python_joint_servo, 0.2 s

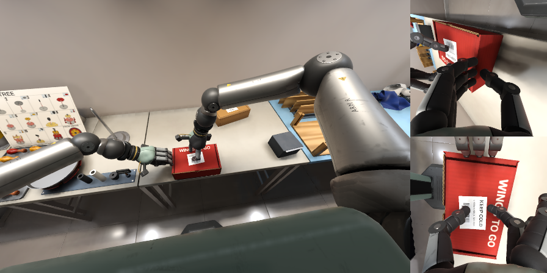R joints 98 22 -113 104 -52 9 162, 474 -1 98, -6 29 -96, 98 18 -1, 32, tips 0 -25 145, 23 102 129, 0 24 147, -23 99 132. L joints 60 61 -81 112 -43 10 49, 463 116 82, 5 -71 -70, -5 70 -72, 4, tips 0 12 145, 23 -10 147, 0 -10 147, -23 -10 146. Torso joints 746. Base. Head -9 52. Camera 128 -9 666, 61 -9 -79, -15 -99 0
right.servo_j([1.719, 0.392, -1.981, 1.820, -0.915, 0.151, 2.830])
right.gripper.move(0.032)
right.move_thumb(0.000, -0.025, 0.145)
right.move_index(0.023, 0.102, 0.129)
right.move_middle(0.000, 0.024, 0.147)
right.move_ring(-0.023, 0.099, 0.132)
left.servo_j([1.053, 1.070, -1.421, 1.961, -0.758, 0.178, 0.860])
left.gripper.move(0.004)
left.move_thumb(0.000, 0.012, 0.145)
left.move_index(0.023, -0.010, 0.147)
left.move_middle(0.000, -0.010, 0.147)
left.move_ring(-0.023, -0.010, 0.146)
torso.move(0.746)
base.move(0.000, 0.000, 0.000)
head.move(-0.150, 0.902)

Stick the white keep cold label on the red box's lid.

right.servo_j([1.748, 0.480, -2.013, 1.890, -0.902, 0.152, 2.803])
right.move_middle(0.000, 0.024, 0.146)
right.move_ring(-0.023, 0.103, 0.129)
left.servo_j([1.054, 1.068, -1.426, 1.960, -0.766, 0.160, 0.859])
left.gripper.move(0.000)
left.move_thumb(0.000, 0.011, 0.145)
left.move_index(0.023, 0.000, 0.144)
left.move_middle(0.000, -0.002, 0.144)
left.move_ring(-0.023, -0.011, 0.146)
torso.move(0.742)
head.move(-0.148, 0.902)
